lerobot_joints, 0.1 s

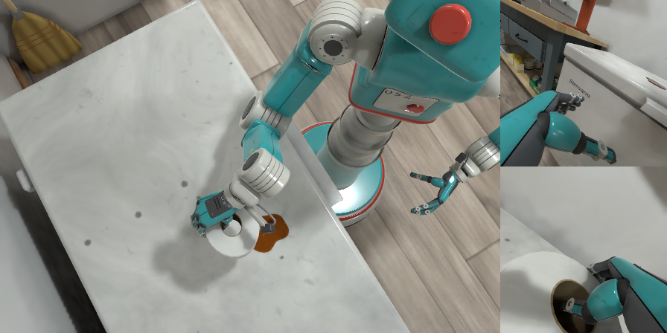R joints 30 22 0 119 -12 -104 50, 384 -276 1013, 33 -8 -94, 53 -81 25, 23, tips 10 8 82, 14 42 83, 1 40 83, -8 40 80, -19 35 72. L joints -35 46 -24 105 13 20 91, 182 107 817, 20 -93 -31, -96 -25 14, 63, tips 10 8 81, 14 -69 82, 3 -70 83, -8 -70 80, -19 -69 68. Torso joints 392. Camera 448 -182 1865, -22 -6 -97, -25 97 -1
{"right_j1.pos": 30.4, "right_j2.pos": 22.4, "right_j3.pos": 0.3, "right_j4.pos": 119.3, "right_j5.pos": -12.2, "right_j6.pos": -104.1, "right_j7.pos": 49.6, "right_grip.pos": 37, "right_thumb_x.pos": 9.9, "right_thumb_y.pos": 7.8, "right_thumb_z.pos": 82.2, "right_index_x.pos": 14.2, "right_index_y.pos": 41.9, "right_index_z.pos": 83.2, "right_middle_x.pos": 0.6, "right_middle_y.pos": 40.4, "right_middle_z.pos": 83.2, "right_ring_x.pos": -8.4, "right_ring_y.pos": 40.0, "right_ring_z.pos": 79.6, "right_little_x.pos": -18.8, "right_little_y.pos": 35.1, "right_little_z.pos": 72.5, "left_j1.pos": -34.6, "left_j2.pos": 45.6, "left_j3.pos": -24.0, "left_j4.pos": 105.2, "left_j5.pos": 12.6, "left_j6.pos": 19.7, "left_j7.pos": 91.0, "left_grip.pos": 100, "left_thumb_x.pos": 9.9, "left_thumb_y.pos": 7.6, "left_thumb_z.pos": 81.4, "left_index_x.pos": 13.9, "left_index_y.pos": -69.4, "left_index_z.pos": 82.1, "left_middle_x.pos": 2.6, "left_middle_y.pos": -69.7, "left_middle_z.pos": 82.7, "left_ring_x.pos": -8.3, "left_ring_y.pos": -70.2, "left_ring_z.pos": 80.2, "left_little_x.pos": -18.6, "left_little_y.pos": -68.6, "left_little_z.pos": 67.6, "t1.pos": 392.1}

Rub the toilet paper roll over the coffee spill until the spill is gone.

{"right_j1.pos": 30.6, "right_j2.pos": 17.8, "right_j3.pos": -5.9, "right_j4.pos": 124.1, "right_j5.pos": -15.0, "right_j6.pos": -108.9, "right_j7.pos": 50.3, "right_grip.pos": 14, "right_thumb_x.pos": 14.2, "right_thumb_y.pos": 45.0, "right_thumb_z.pos": 66.4, "right_index_x.pos": 13.3, "right_index_y.pos": 20.8, "right_index_z.pos": 73.2, "right_middle_x.pos": 3.7, "right_middle_y.pos": 27.4, "right_middle_z.pos": 76.3, "right_ring_x.pos": -8.3, "right_ring_y.pos": 37.2, "right_ring_z.pos": 79.6, "right_little_x.pos": -18.7, "right_little_y.pos": 35.0, "right_little_z.pos": 72.4, "left_j1.pos": -34.6, "left_j2.pos": 45.6, "left_j3.pos": -24.0, "left_j4.pos": 105.2, "left_j5.pos": 12.6, "left_j6.pos": 19.7, "left_j7.pos": 91.0, "left_grip.pos": 100, "left_thumb_x.pos": 9.9, "left_thumb_y.pos": 7.6, "left_thumb_z.pos": 81.4, "left_index_x.pos": 13.9, "left_index_y.pos": -69.4, "left_index_z.pos": 82.1, "left_middle_x.pos": 2.6, "left_middle_y.pos": -69.7, "left_middle_z.pos": 82.7, "left_ring_x.pos": -8.3, "left_ring_y.pos": -70.2, "left_ring_z.pos": 80.2, "left_little_x.pos": -18.6, "left_little_y.pos": -68.6, "left_little_z.pos": 67.6, "t1.pos": 392.2}
